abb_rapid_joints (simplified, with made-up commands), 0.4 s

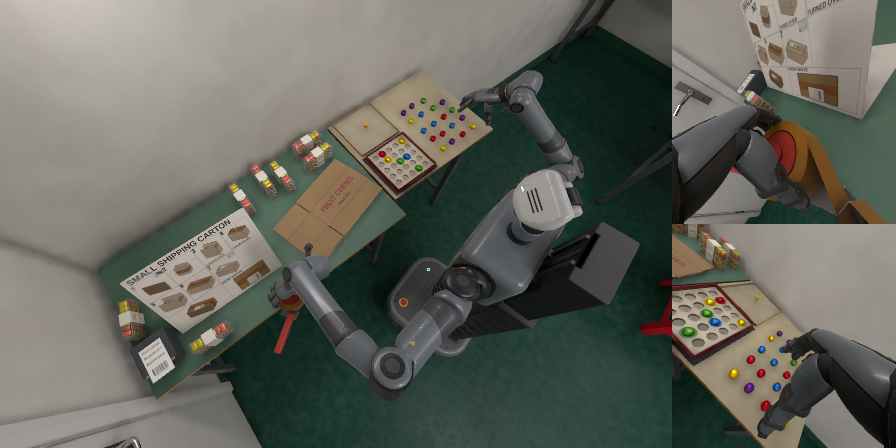R joints -23 56 50 135 74 -92 13, 383 -470 996, 0 0 -100, 100 0 0, 96, tips 17 -13 122, 29 106 123, 6 107 125, -18 107 121. L joints 84 108 -95 107 -114 70 -101, 484 495 898, -7 4 -100, -55 -83 1, 96, tips 17 11 122, 29 -106 122, 6 -108 125, -18 -105 121. Torso joints 565. Base. Camera 208 538 1968, 27 -29 -92, -76 -65 -2
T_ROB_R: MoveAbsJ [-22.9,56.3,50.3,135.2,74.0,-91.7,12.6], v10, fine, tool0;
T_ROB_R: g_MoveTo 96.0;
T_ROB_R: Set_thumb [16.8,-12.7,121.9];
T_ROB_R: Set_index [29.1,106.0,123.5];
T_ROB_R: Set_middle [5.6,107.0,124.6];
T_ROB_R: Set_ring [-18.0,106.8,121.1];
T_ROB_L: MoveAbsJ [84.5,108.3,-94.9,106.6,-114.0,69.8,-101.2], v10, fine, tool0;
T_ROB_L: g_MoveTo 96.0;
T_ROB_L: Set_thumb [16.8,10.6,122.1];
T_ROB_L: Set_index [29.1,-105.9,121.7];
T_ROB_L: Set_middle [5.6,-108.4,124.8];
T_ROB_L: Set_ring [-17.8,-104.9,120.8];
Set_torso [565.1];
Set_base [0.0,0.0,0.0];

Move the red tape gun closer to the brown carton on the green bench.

T_ROB_R: MoveAbsJ [-22.9,56.2,50.4,135.2,74.0,-91.7,12.5], v10, fine, tool0;
T_ROB_L: MoveAbsJ [81.9,102.9,-94.6,96.7,-110.8,56.2,-118.7], v150, fine, tool0;
T_ROB_L: g_MoveTo 86.4;
T_ROB_L: Set_thumb [17.2,-18.4,125.1];
T_ROB_L: Set_index [30.1,-84.8,126.8];
T_ROB_L: Set_middle [2.6,-88.4,125.8];
T_ROB_L: Set_ring [-18.1,-105.1,121.0];
Set_base [0.2,0.0,0.0];
